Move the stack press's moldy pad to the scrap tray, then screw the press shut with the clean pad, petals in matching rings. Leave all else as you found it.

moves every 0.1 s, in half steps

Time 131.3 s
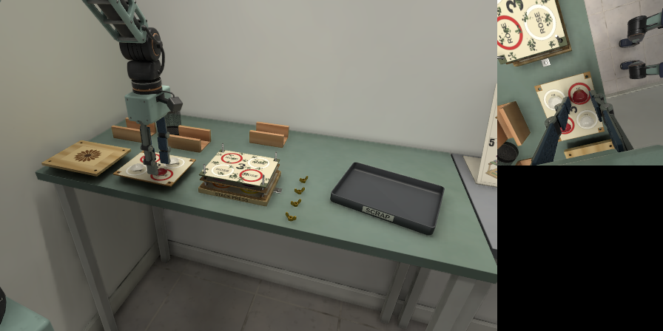C531 R441599429500600500469500405046e432477359

R500444500
R500442500
R500456500
R500476500
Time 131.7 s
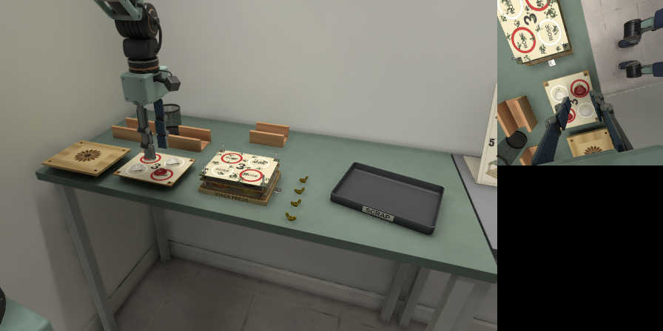C531 R441588429500600501469500405046e431472354

hold
R500498500
hold
hold
B496498500
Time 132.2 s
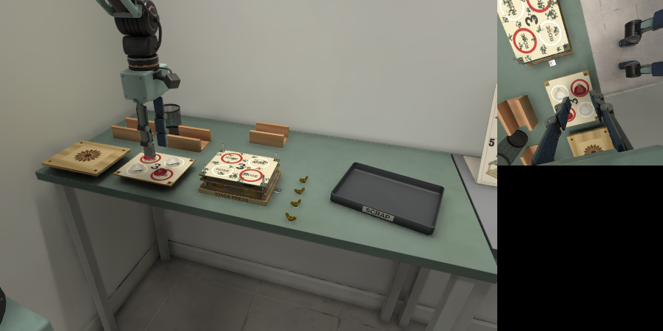C531 R441587429500600500469500405046e431472354

B486493500
B473487500
B461481500
B453477499
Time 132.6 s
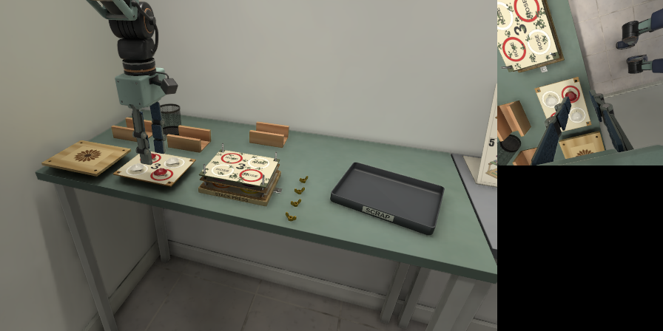C531 R441588418500600500469500405046e431472343

B450475499
B453476500
B460480500
B472487500
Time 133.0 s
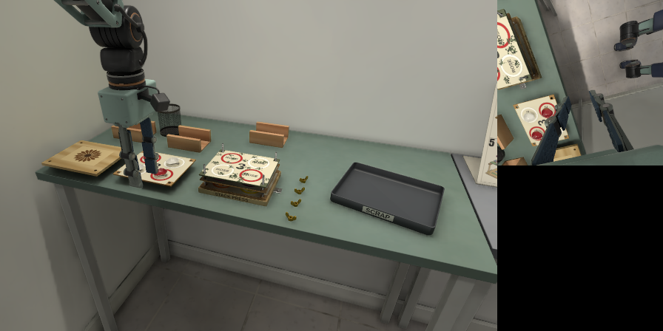C531 R443587394500600501469500405046e432472320

B487494500
hold
hold
hold
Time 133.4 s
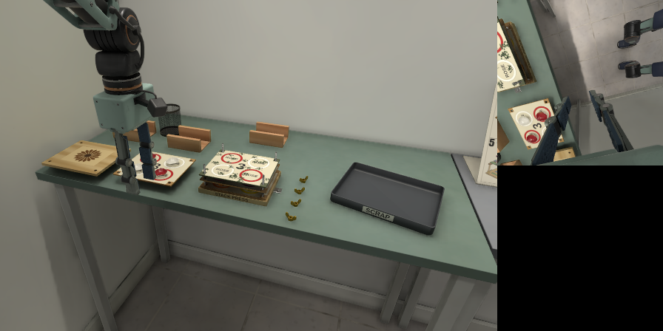C531 R443588391500600500469500405046e432472316

hold
hold
R510504502507500497465
R519506505515500495500
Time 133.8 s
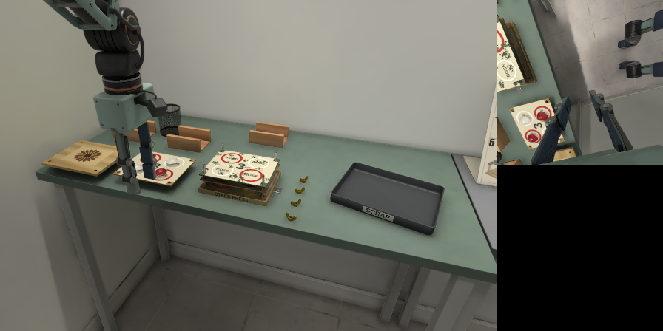C531 R443588391500600502469502405046e432472316

R531508506524500494500
R539510509529500492500
R543510507532500488500
R543510507532500488500
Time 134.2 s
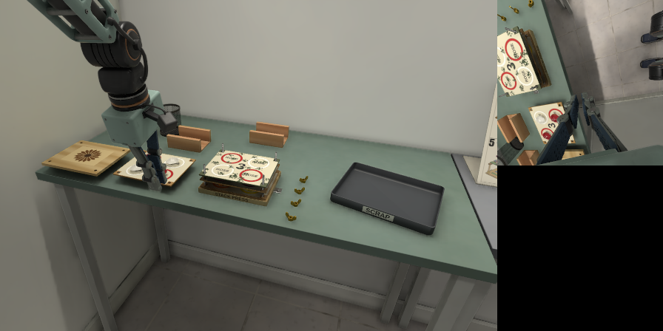C531 R451590393507597522470523408011e432468310

R543510507533500490500
R543512509533500490500
R543510509533500490500
R542510510532500488500
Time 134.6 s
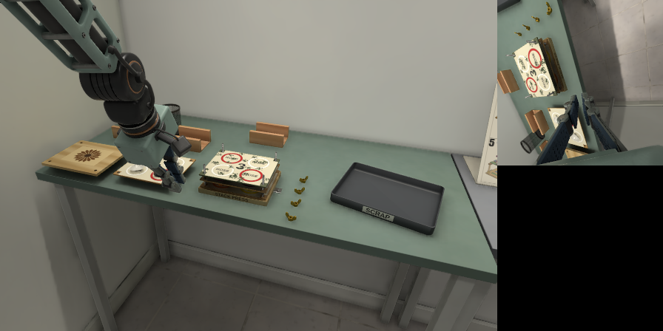C531 R461592395514588545473547416011e434466306

R543512507532500488500
R541512508533500490500
R543510509533500490500
R543510509533500490500
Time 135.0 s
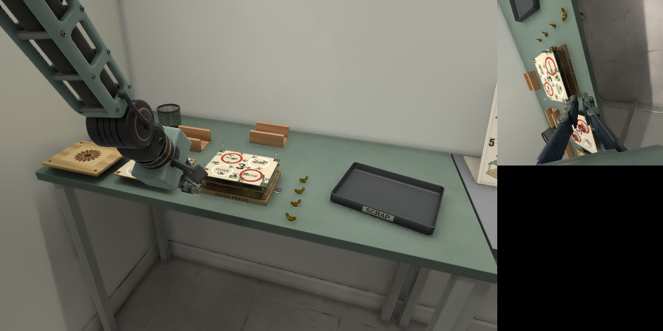C531 R470595396520573565477568430011e438469309

R543510509534500487500
R541510508534500487500
R541510508533500490500
R542510510533500490500
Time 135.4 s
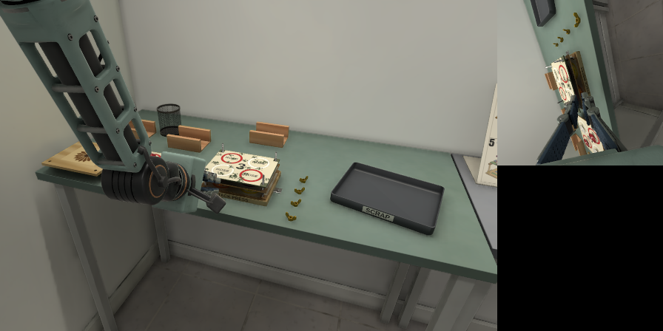C531 R478597398525556579483583447011e447477316

R534514518533500490500
R527516525533500490500e550576544
R518512525526500491500e539566535
R509510520519500494500
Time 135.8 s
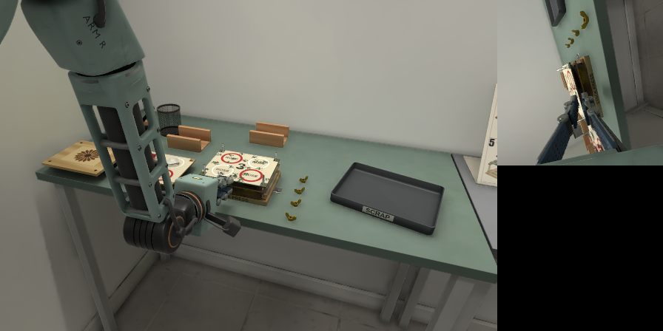C531 R485600403529532590490595469011e456491324

R500504511512500497500
hold
hold
R500500500
